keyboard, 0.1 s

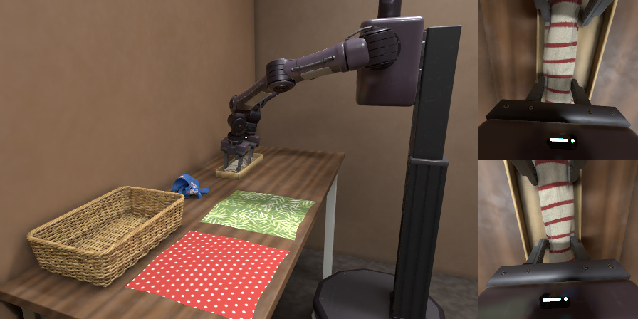R 5 461 1546, -22 97 -6, -91 -18 37, 50. L -41 461 1441, -12 97 19, 91 18 -37, 51. Base. Camera 489, -1 29 96, 100 3 0

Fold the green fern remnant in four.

R> d1 r4 z5 L> d1 r4 w1 l1 z5
